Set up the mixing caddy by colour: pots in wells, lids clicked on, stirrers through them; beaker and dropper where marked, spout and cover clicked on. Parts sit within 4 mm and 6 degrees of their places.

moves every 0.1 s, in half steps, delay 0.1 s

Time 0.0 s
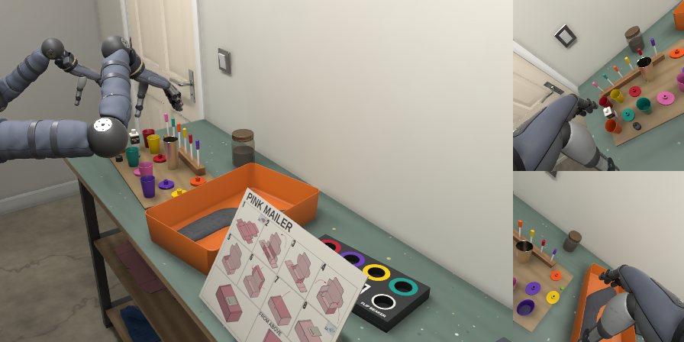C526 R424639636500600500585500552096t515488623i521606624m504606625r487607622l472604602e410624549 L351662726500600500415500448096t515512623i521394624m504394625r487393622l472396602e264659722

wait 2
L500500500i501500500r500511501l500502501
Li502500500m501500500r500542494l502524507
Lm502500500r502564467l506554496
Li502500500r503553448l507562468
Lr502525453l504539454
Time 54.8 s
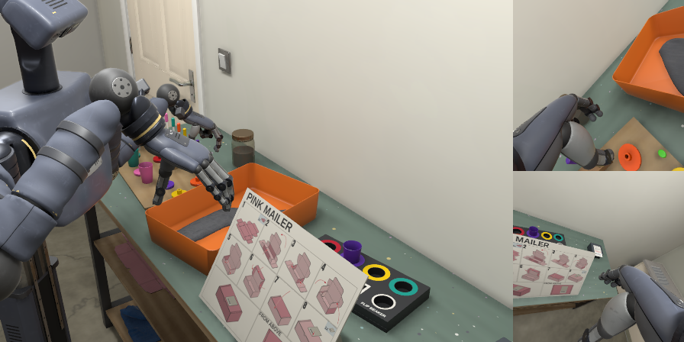C526 R469615458500600500600500499096t515488623i521606624m504606625r487607622l472604602e405610402 L450690679501600499404500470057t515489625i524417626m506417625r490460566l479461559e381681626

L396504514502484501500
L395506512499484502500
L394508509499484502500
L395510507500486500500e459496454
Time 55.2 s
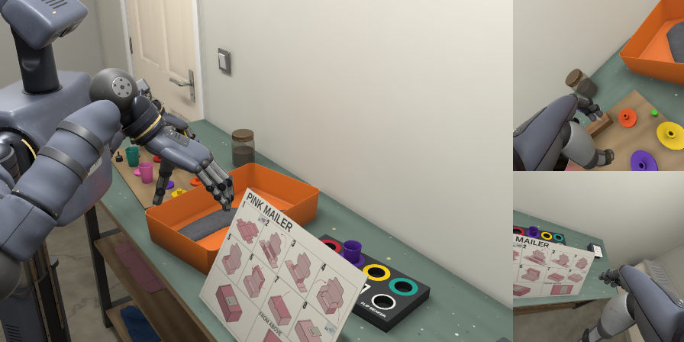C526 R469615458500600500600500499096t515488623i521606624m504606625r487607622l472604602e405610402 L427691682501600500409500459057t515489625i524417626m506417625r490460566l479461559e369681617

L398512504500488500500e465496455
L413518500499488502500
L429520498499490502500
L451522498500494500500
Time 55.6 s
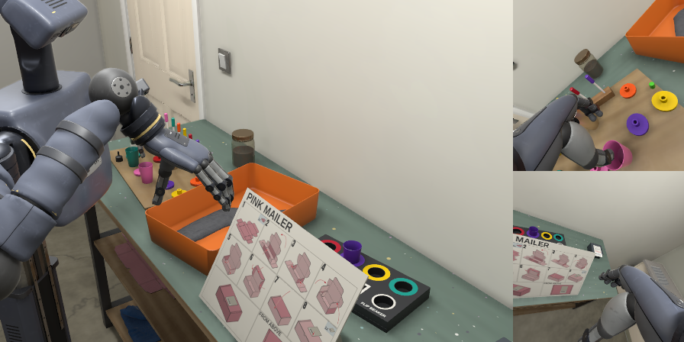C526 R469615458500600500600500499096t515488623i521606624m504606625r487607622l472604602e405610402 L406694683501600500413500450057t515489625i524417626m506417625r490460566l479461559e361680607

L471522501500496500500
L488516502
L497506501
hold
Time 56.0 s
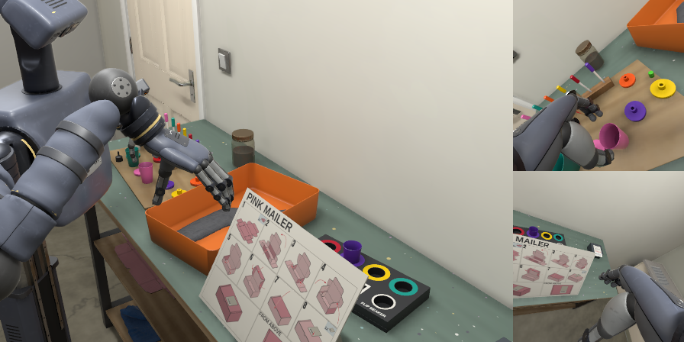C526 R469615458500600500600500499096t515488623i521606624m504606625r487607622l472604602e405610402 L400698683501600500415500448057t515489625i524417626m506417625r490460566l479461559e359679603

hold
L500512500
L500524500e524518491
L500532500e538526488
L502532501t500497500i500504500m500504500e529520488
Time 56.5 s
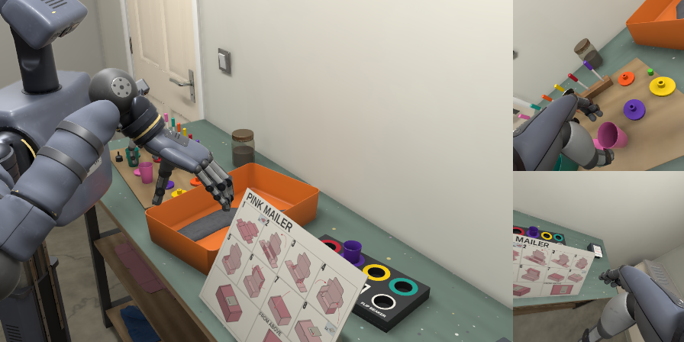C526 R469615458500600500600500499096t515488623i521606624m504606625r487607622l472604602e405610402 L400701683501600500415500448057t515489625i524417626m506417625r490460566l479461559e361681602

L503526499t500496500i500505500m500505500e519514491
L498518499m500505500e518512494
L498508499t500496500i500505500m500505500
Lt500496500i500505500m500505500
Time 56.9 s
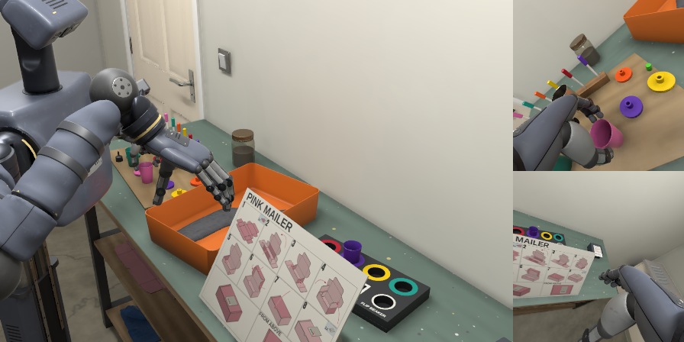C526 R469615458500600500600500499096t515488623i521606624m504606625r487607622l472604602e405610402 L401706683501600500415500448050t515486625i524421626m506421626r490460566l479461559e366685600

Lt500496500i500506500m500505500
Lt500495500i500506500m500505500
Lt500500499i499506500m500501500
Lt500496499i499502499m500502499
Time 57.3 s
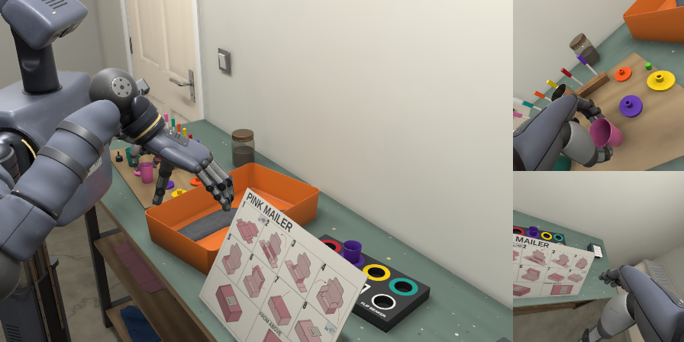C526 R469615458500600500600500499096t515488623i521606624m504606625r487607622l472604602e405610402 L401706683501600500415500448042t515484625i524426626m506426626r490460566l479461559e367685600

Lt501491498i499503499m500503498r500499498l500500499
Lt501487498m500504498r500500497l501500497
Lt501487498i500504499m500505499
Li499505499r500500497
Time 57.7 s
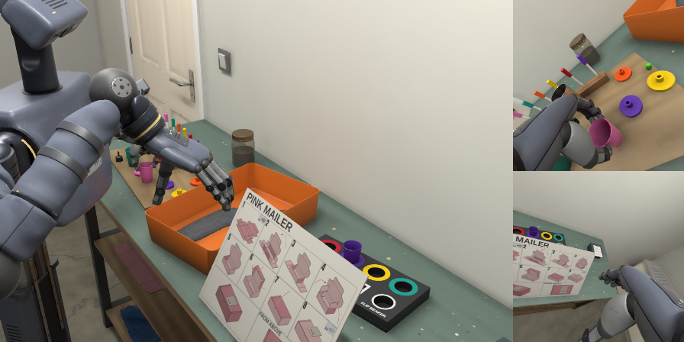C526 R469615458500600500600500499096t515488623i521606624m504606625r487607622l472604602e405610402 L401706683501600500415500448041t515483624i524427625m506427625r490460565l479461558e367685600

L500496500i499506499r500500497l501500498
L500476500500502500500l500500498
L505450498500506500500r500500497l500500498
L518428494500512500500l500500498
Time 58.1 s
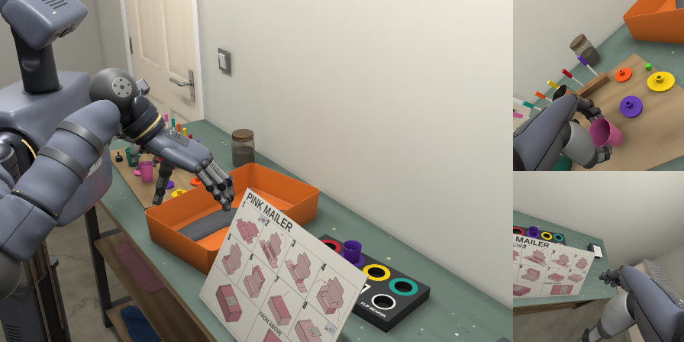C526 R469615458500600500600500499096t515488623i521606624m504606625r487607622l472604602e405610402 L401704683500600500414500449040t515482624i524427625m506427625r490460561l479461555e366684601

L533416488500516500500
L554418482500518500500r500499497l500499498e504488547
L570428473500520500500e516492548
L583444468500520500500e523496547
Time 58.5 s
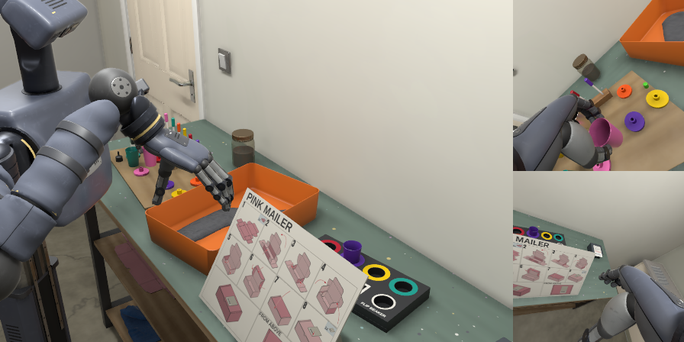C526 R469615458500600500600500499096t515488623i521606624m504606625r487607622l472604602e405610402 L408688680500600500409500458040t515482624i524427625m506427625r490460559l479461553e364681610

L589456464500520500500e512488544
L592468459498522499500r500499499l500499499e497480542
L593476455498522499500e489470545
L594486453498522499500e506480542
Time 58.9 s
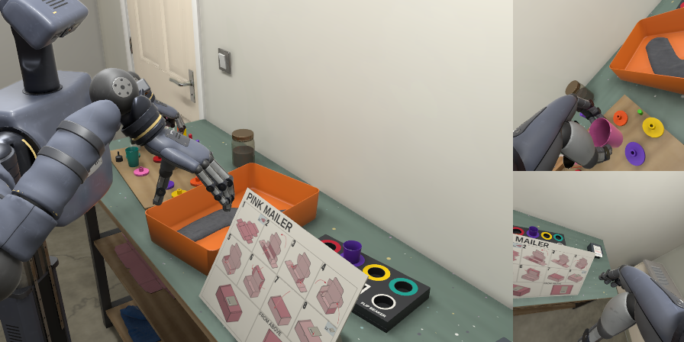C526 R469615458500600500600500499096t515488623i521606624m504606625r487607622l472604602e405610402 L427677672500600500404500473040t515482624i524427625m506427625r490459557l478460552e366678619

L593490451499524497500r499499499l500499499e531494539
L595494447501524498500e546504535
L593498444501524498500
L590498443499524497500
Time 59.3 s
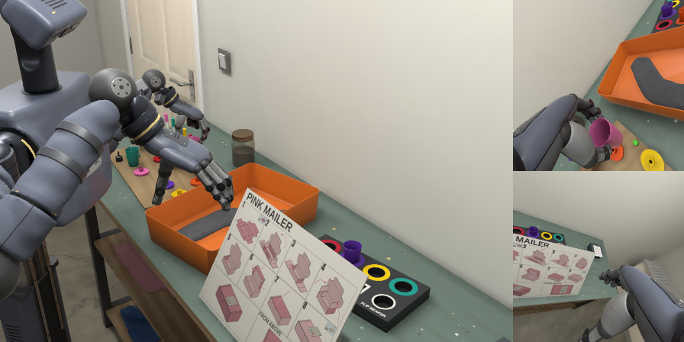C526 R469615458500600500600500499096t515488623i521606624m504606625r487607622l472604602e405610402 L447675661500600500400500490040t515482624i524427625m506427625r490458556l478458551e371676629

L586498441498524499500
L585500439500524500500
L586500437501526498500
L583500433499526497500
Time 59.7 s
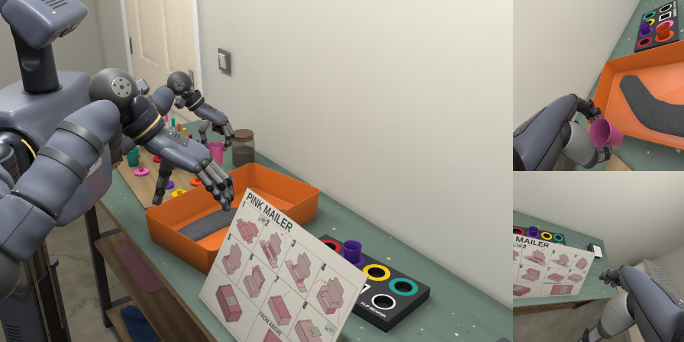C526 R469615458500600500600500499096t515488623i521606624m504606625r487607622l472604602e405610402 L467675648500600500400500509040t515482624i524427625m506427625r489458556l478458550e384675636

L582500431498526499500
L578498429500524500500
L577498426501524498500
L574500423499526497500
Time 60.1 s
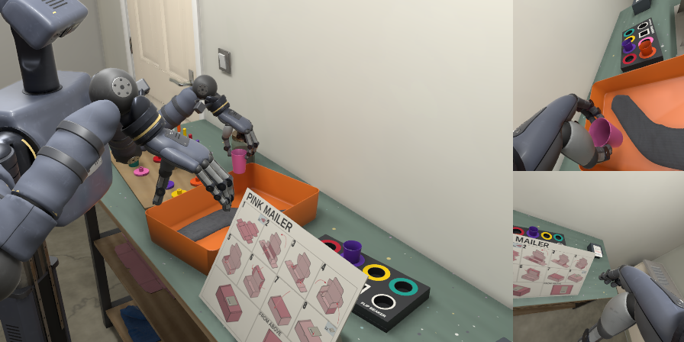C526 R469615458500600500600500499096t515488623i521606624m504606625r487607622l472604602e405610402 L485675633499600500404499528040t515482624i524427625m506427625r489458556l478458550e398672643

L572498422498526499500e579486510
L570498419498526499500
L569498416499526497500
L567500415499524497500
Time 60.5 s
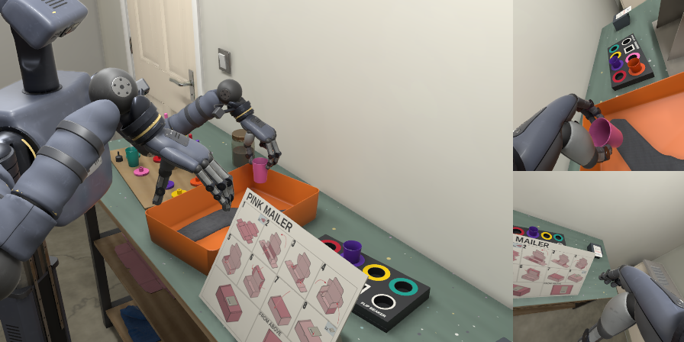C526 R469615458500600500600500499096t515488623i521606624m504606625r487607622l472604602e405610402 L501675616499600500411499546040t515482624i524427625m506427625r489458556l478458550e416668647

L563498414498524499500
L562498411498526499500e586494467
L561498409496526498500
L557498407496524498500t500489499i500506499m500506498r500499500
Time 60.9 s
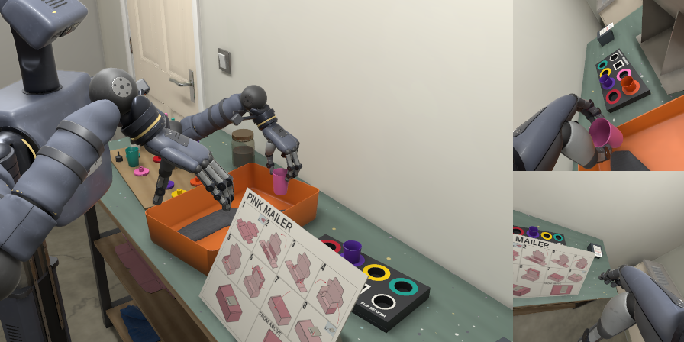C526 R469615458500600500600500498096t515488623i521606624m504606625r487607622l472604602e405610402 L514675598499600501422499562040t515482624i524427625m506427625r489458556l478458550e435664643

L554498405499524497500
L551498402499524497500
L549498401498522499500
L547500400498522499500
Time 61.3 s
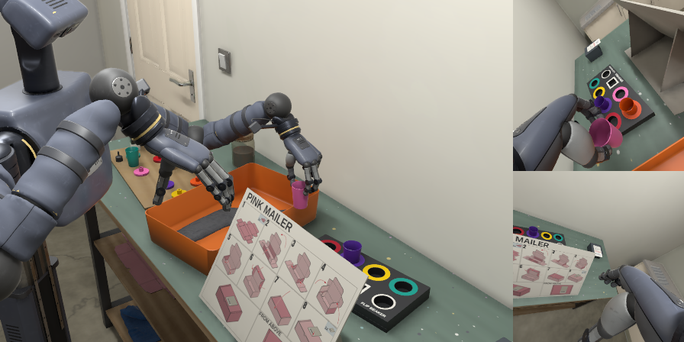C526 R469615458500600500600500499096t515488623i521606624m504606625r487607622l472604602e405610402 L526675578500600500434499575040t514482624i524427625m506427625r490457556l478458550e452663631

L545502400498522499500
L540510402499522497500
L536524405499522497500
L530546415498520499500
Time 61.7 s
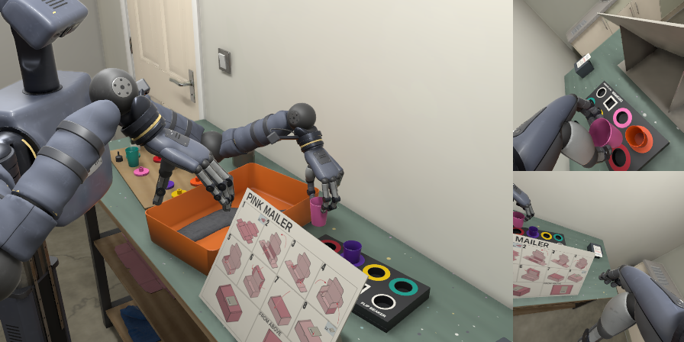C526 R469615458500600500600500499096t515488623i521606624m504606625r487607622l472604602e405610402 L536676556499600500448500585040t514482624i524427625m506427625r490457556l478458550e465661614

L523562431498518499500
L514570456499514497500
L508566477499512497500
L503554493500508500500
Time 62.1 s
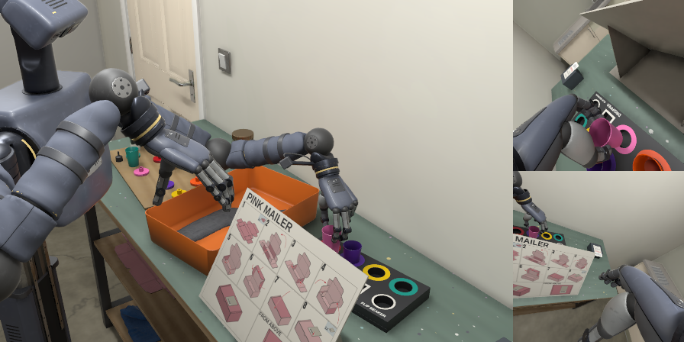C526 R469615458500600500600500499096t515488623i521606624m504606625r487607622l472604602e405610402 L542688541500600500460500592040t514482624i524427625m506427625r490457556l478458550e469661602

L501538498
L498520499
hold
L500500500
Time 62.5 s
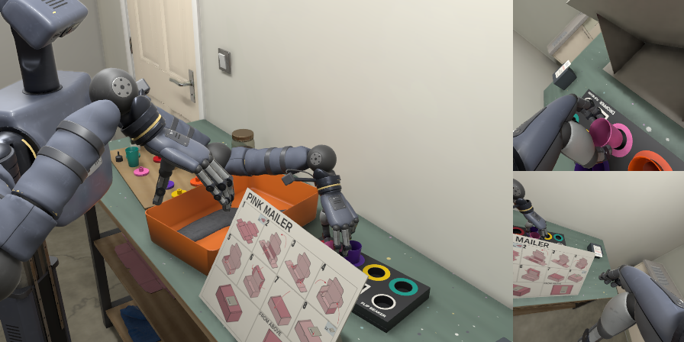C526 R469615458500600500600500499096t515488623i521606624m504606625r487607622l472604602e405610402 L542697540499600500463500593040t514482624i524427625m506427625r490457556l478458550e468663600

hold
L499500502
L499506502
L501514503497500501500t502488498i499505499m500505499
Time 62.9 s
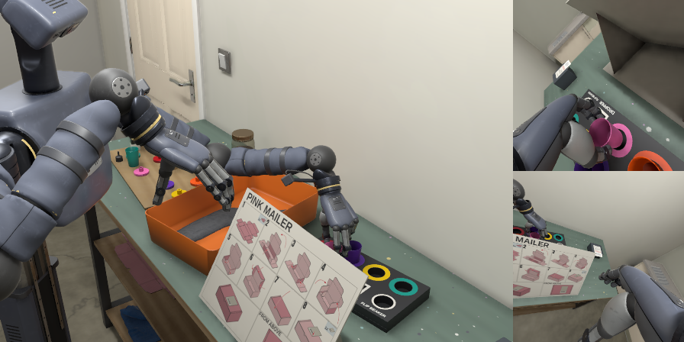C526 R469615458500600500600500499096t515488623i521606624m504606625r487607622l472604602e405610402 L542698540500600500463500593040t514482624i524427625m506427625r490457556l478458550e468663600

L502518501
L500520500
L500522500
L500524500
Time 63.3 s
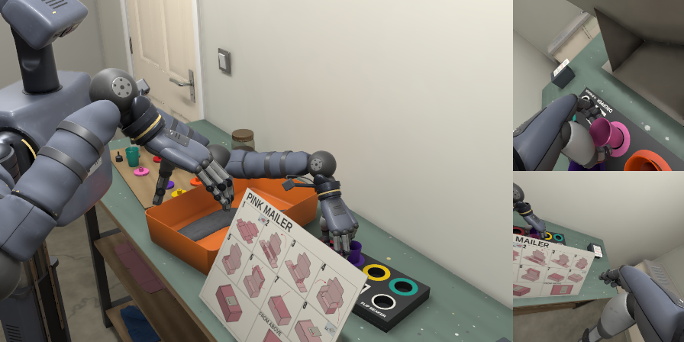C526 R469615458500600500600500499096t515488623i521606624m504606625r487607622l472604602e405610402 L542702540499600499463501593040t515482624i524427625m506427625r490457556l478458550e467664599

L500520500
L500516500
hold
hold
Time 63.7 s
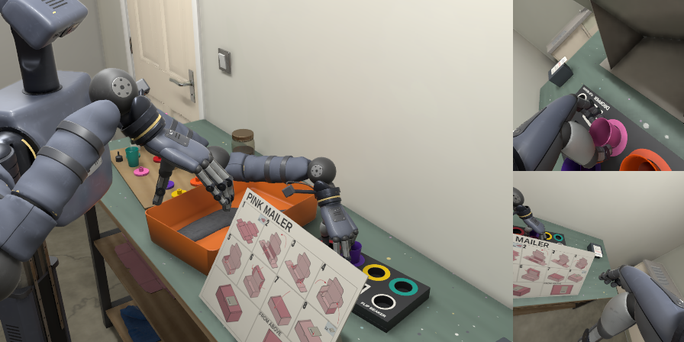C526 R469615458500600500600500499096t515488623i521606624m504606625r487607622l472604602e405610402 L543706540499600499463501593040t515482624i524427625m506427625r490457556l478458550e466665599

L497500501
hold
hold
hold
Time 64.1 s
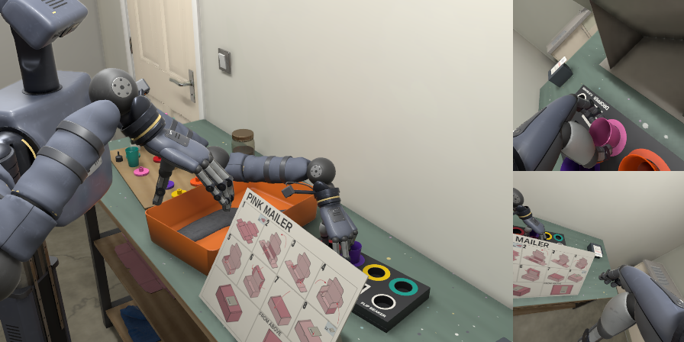C526 R469615458500600500600500499096t515488623i521606624m504606625r487607622l472604602e405610402 L542706540499600499463501593040t515482624i524427625m506427625r490457556l478458550e466665599

hold
L500498500t500495499i500503499m500503499
Lt501500500i500501500m500501500
Lt500501500i500498500m500498500
Lt500502500i500497500m500497500
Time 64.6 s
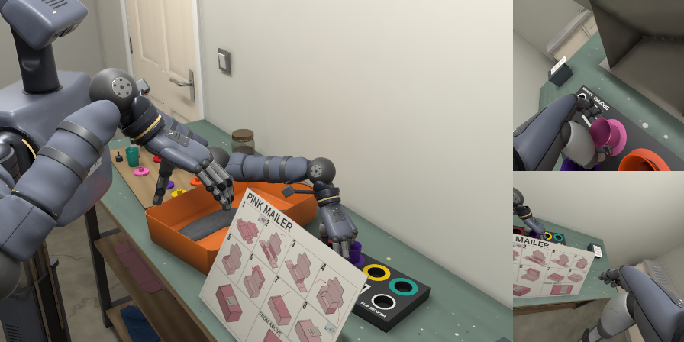C526 R469615458500600500600500499096t515488623i521606624m504606625r487607622l472604602e405610402 L542706540499600499463501593042t516483624i524426625m506427625r490457556l478458550e466665599

Lt500503500i500496500m500496500
Lt500505500i500495500m500494500r500501502l500501501
Lt500503500r501503503l501502505
L500496500m500497500r500501505l501501504
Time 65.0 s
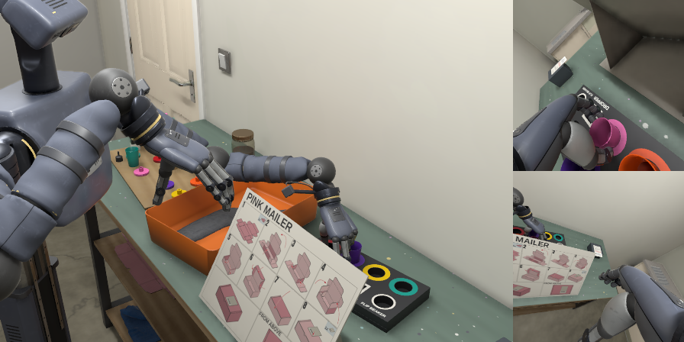C526 R469615458500600500600500499096t515488623i521606624m504606625r487607622l472604602e405610402 L542706540499600499463501593051t515487624i524421625m506421625r490458557l478459551e466665599

L501474503500498500500r500501503l501501506
L501450509500496500500i499499500r500500502
L498432530500490500500r500499504l500501504
L495424552500484500500r500500504
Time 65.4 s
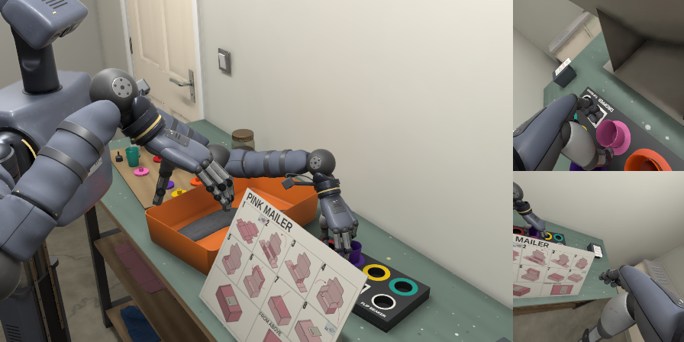C526 R469615458500600500600500499096t515488623i521606624m504606625r487607622l472604602e405610402 L542699542499600499461501592053t515488624i524420625m506419625r490459561l478460557e467664600

L494432576500482500500
L491448592499480502500t500502500i500497500m500497500l501500501
L489462602499480502500r500501501
L488470604502480501500m500498500r500501501
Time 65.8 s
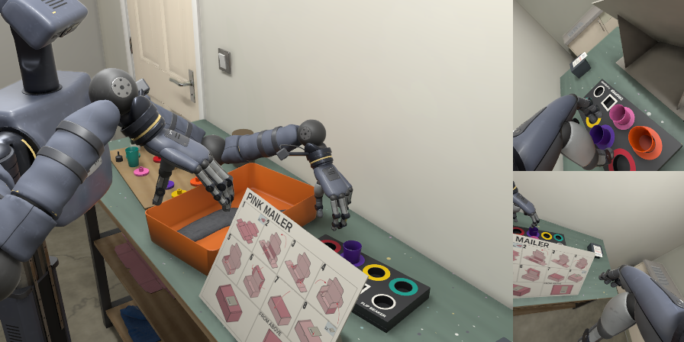C526 R469615458500600500600500499096t515488623i521606624m504606625r487607622l472604602e405610402 L541685559500600498448501585055t515488624i523418625m506418625r490459565l479461559e464663612

L484478604502478501500e465500561
L481484605500478500500r500500501
L481488605500478500500
L479490606500478500500
